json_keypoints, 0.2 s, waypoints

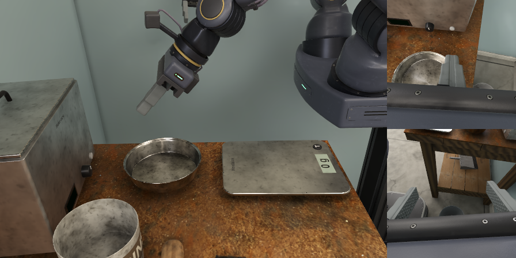R 454 -98 189, -6 84 -54, 97 17 15, 110. L 564 371 128, 68 8 -73, 12 -99 0, 0. Camera 421 926 402, 8 -86 -50, -100 -6 -6
{"right": {"points": [461.0, -198.7, 254.2, 390.4, -108.8, 179.7, 517.2, -87.3, 199.1]}, "left": {"points": [482.6, 361.5, 216.2, 564.9, 361.2, 128.3, 562.6, 381.0, 128.4]}}

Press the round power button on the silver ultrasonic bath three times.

{"right": {"points": [461.0, -198.7, 254.2, 390.4, -108.7, 179.8, 517.1, -87.1, 199.2]}, "left": {"points": [514.6, 358.2, 197.5, 594.7, 358.2, 107.6, 592.1, 378.2, 107.6]}}
